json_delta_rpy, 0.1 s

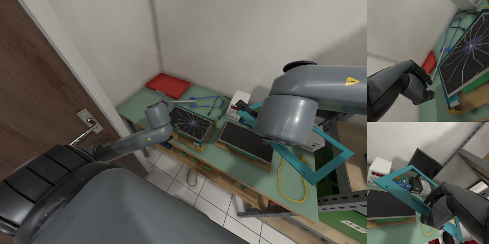R 428 -125 267, 13 -10 -99, 78 -60 17, 27, tips 17 26 123, 26 70 125, 6 70 124, -14 43 57. L 458 324 139, 13 47 -87, -98 -8 -19, 14, tips 16 -31 124, 25 -62 125, 6 -62 125, -13 -40 67. Base. Camera 118 34 604, 56 28 -78, 46 -89 0

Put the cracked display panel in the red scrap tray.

{"right": {"position": {"x": 8.0, "y": -18.2, "z": 11.5}, "rotation": {"roll": -0.2, "pitch": -0.1, "yaw": -0.8}, "grip": 0.12}, "left": {"position": {"x": -2.8, "y": -10.2, "z": -0.5}, "rotation": {"roll": -0.7, "pitch": -3.8, "yaw": -0.4}, "grip": 0.14}}
